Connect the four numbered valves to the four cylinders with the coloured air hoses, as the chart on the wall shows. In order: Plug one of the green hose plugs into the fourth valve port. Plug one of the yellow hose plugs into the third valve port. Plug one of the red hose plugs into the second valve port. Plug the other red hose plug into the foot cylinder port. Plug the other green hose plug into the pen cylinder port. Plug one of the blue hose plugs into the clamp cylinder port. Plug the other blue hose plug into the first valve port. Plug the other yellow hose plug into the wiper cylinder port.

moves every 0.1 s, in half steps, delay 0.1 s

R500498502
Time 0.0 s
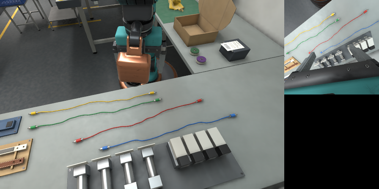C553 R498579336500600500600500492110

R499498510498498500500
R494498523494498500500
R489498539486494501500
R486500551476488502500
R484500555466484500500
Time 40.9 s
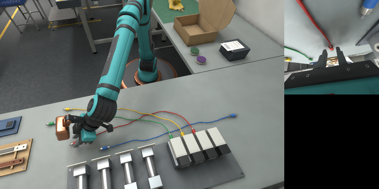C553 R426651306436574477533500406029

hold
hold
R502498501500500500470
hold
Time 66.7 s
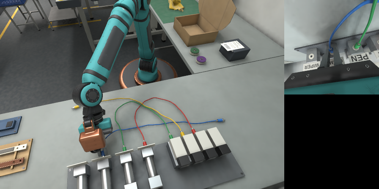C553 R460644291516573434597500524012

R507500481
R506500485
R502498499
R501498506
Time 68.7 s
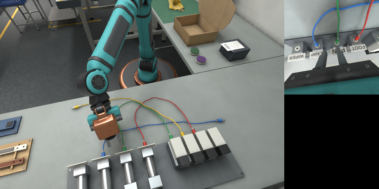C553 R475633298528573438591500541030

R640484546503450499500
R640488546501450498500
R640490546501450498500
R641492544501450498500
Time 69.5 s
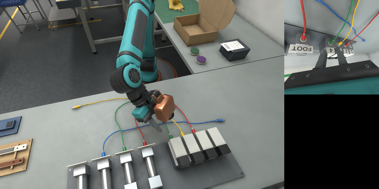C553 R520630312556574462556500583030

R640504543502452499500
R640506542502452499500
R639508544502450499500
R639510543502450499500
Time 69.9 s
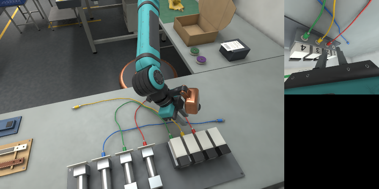C553 R544631319563574479531500595030

R639514542502450499500
R637518541500452500500
R631522541500456500500
R621526536500460500500
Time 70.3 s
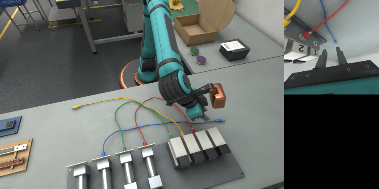C553 R566634326566575498503500600030

R594528530502470500500
R563526519502480498500
R533518511
R513508506500496498500
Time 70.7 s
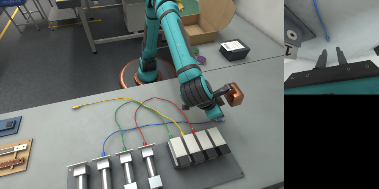C553 R581639330565575509487499599030

hold
hold
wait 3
R496496501
hold
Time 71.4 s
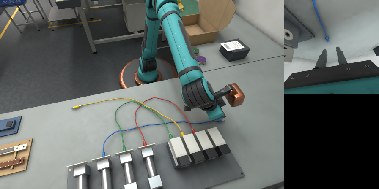C553 R583639330566575510486499599030

hold
hold
hold
R502506500
R507516497500502500500
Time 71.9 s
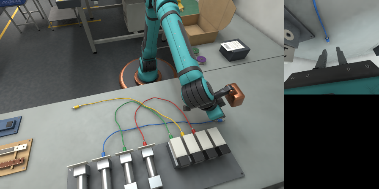C553 R582639330566575510486499599030

R513538492498508500500
R518552490498512500500
R519556492498512500500
R515548496
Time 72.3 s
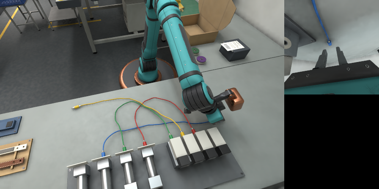C553 R585646329566575507490500600030

R510534499
R506524500
hold
hold
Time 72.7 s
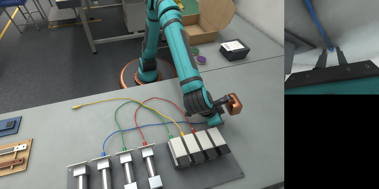C553 R587652328566575505492500600030

hold
R498496502500500500470
hold
hold
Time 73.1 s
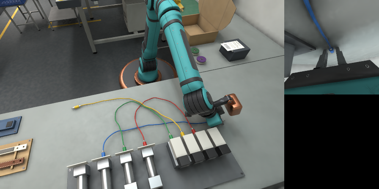C553 R587653328566575505492500600016

hold
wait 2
R498484502500502500500
R498468502500504500500
R490456503498516500500
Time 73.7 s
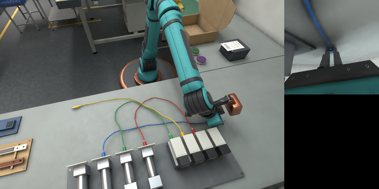C553 R587652328566575505493500600013

R482454503498528500500
R476460501498540500500
R472466500500544500500
R472476498500548500500
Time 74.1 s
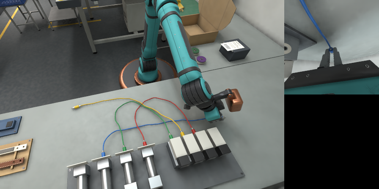C553 R584645328566575494509500600013

R470480500500548500500
R469482498498548500500
R468484498498548501500
R468486498498548501500
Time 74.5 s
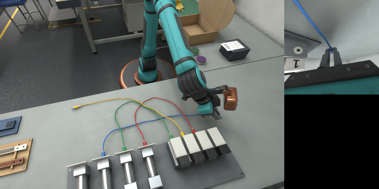C553 R579642327562575476536500593013

R470490500498548501500
R468490498498548501500
R467492499500548500500
R467492498499550498500
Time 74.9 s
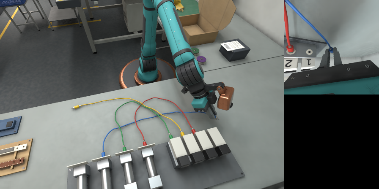C553 R574641327553575460560500580013

R468496498500550500500
R468498497499548501500
R467498497499548501500
R467500497499548502500
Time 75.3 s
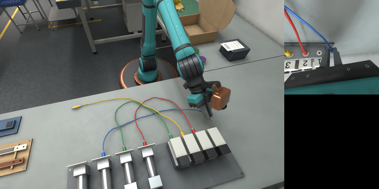C553 R569641326540575447580500560013

R466502496500548500500
R467504492500546500500
R471508490498544499500
R478512486498534499500
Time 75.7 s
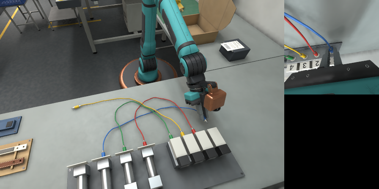C553 R563642325524575439593500536013

R488514487498524499500
R493510489
hold
R498500500
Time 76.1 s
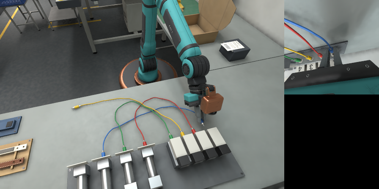C553 R561644323516575435597500523013

hold
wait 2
R501498496
R501498488502502500500
R502498482
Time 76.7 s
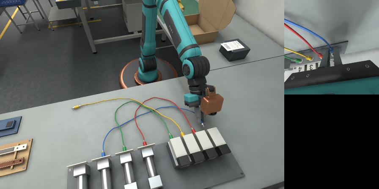C553 R561644322516575435597500523013

R503498480
R504496482
R504496482
R504496482
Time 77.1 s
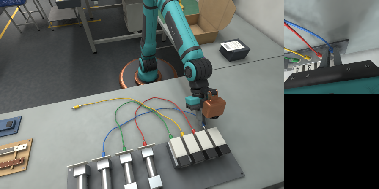C553 R562644319515575436597500522013

R502498482
R503498480
R503496480
R504496481
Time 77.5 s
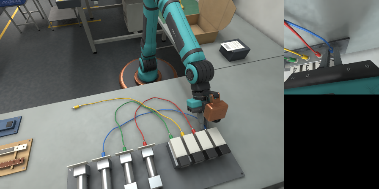C553 R563644316515576436597500523013

R503496478
hold
hold
R498498500
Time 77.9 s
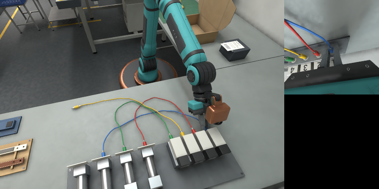C553 R563644314515576437597500523013

R497498505
R496498507
hold
hold
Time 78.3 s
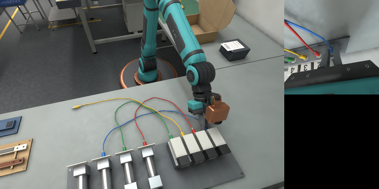C553 R563644314515575436597500523013

R497496505500500502517
R497496503
hold
R500494502
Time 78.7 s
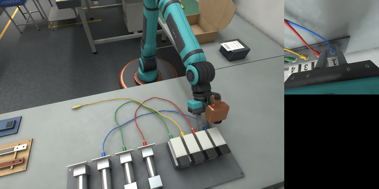C553 R563644314515575436597500523030

R498484508
R492468517500502500500
R466450531500508500500
R437438541500516500500
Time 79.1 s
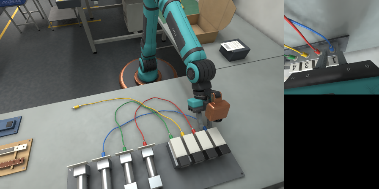C553 R563642315514575436598501522030

R402440546500526500500
R379452548500532500500
R363466545500538500500
R358474545498540500500
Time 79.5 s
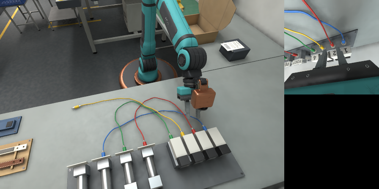C553 R547633323505575434600500508030

R355480544498540500500
R354484543500542500500
R354486541500542502500
R354492542500542502500
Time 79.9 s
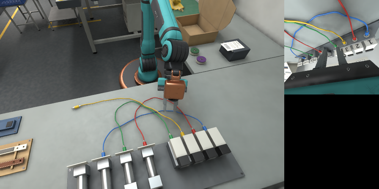C553 R523630330491575434599499485030

R353494543498542502500
R352494542499542502500
R352496543501542502500
R353498542501542502500
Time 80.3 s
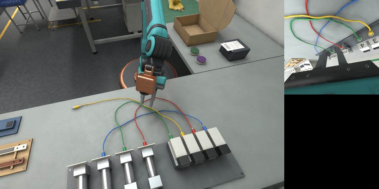C553 R499629336475574438593499463030

R352500541501542502500
R353502542499542503500
R352502541499542503500
R354504540499542503500
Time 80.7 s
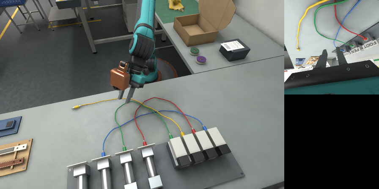C553 R475629343462574445581499442030

R355506540500542503500
R355510540500542503500
R355512540500542503500
R356516538501542501500
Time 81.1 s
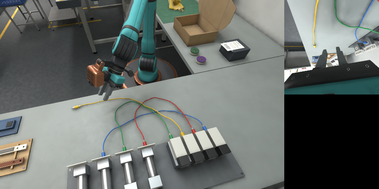C553 R450631349450574456566500425030

R360520535500540500500
R370524529499536502500
R399526523501526503500
R432524514501518503500
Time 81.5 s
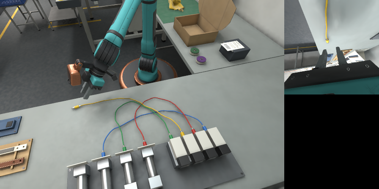C553 R428634355441574467548499412030

R462516507
hold
hold
hold
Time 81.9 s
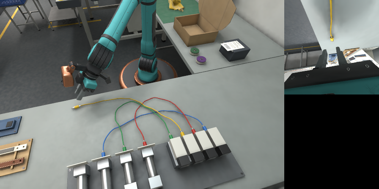C553 R421637356439574471543500410030

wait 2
R502498501
R504500502
hold
R504498502
hold
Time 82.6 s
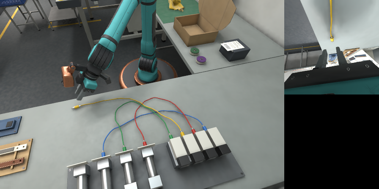C553 R421637356439574471543500410030

hold
R496506498
R488520492500502500500
R479542483500508500500
R471558477500512500500
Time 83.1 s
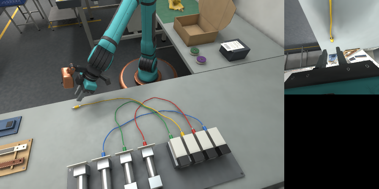C553 R420639355439574472542500409030

R472562479500512500500
R476558485
R486542492500504500500
R493528497
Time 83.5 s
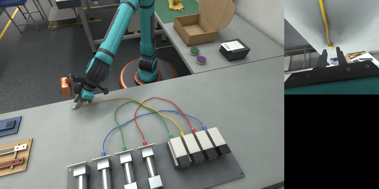C553 R416650351437574475537500407030

R498514499
hold
hold
hold
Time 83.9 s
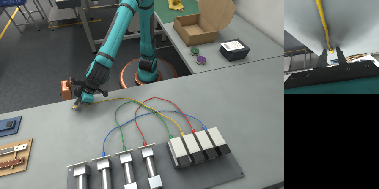C553 R415653351437574476536500407030

R501498503500500500470
hold
hold
hold
R502496501
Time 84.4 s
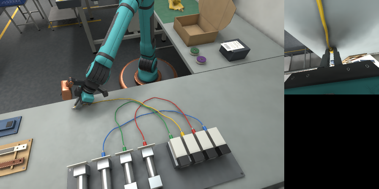C553 R415653351437574476536500407013

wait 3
R502482501
R503468497500496500500
R507452481500484500500
R515448463500472500500
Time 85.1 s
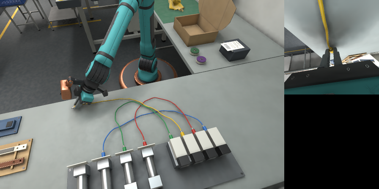C553 R415651351438574476537500407013

R520452448498460499500
R524460440498454499500
R526470436497452501500
R525474435497450501500
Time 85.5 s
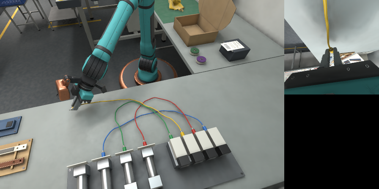C553 R418644343444575464554500416013

R526480435497450500500
R526482436497450500500
R528486435499450501500
R528490435500450500500
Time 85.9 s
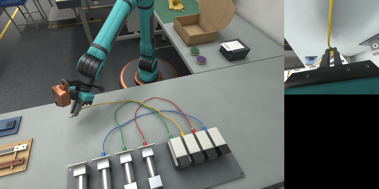C553 R422640332456574450575500434013

R529492435500450500500
R530490435499450498500
R529492436497450499500
R530494436497450499500
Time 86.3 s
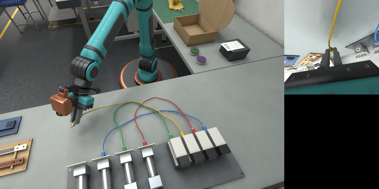C553 R426639321471574440591501458013

R531498435497450499500
R530500434499450498500
R532502433500450500500
R532506432500450500500
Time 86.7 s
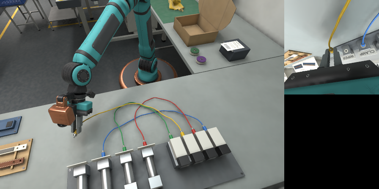C553 R431639310490574434599500485013

R533510431498452500500
R531516434498456498500
R525520443498464498500
R519520458498476498500
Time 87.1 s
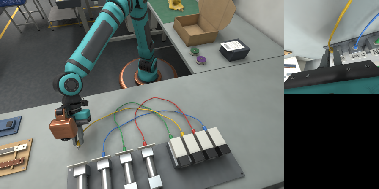C553 R436641299508574433599501512013

R512512476
R506506489500494500500
hold
hold
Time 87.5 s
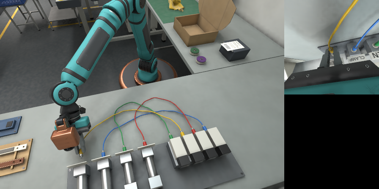C553 R438644293516574434597500523013

R501498502
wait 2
R505496497
R507498489
R508498483
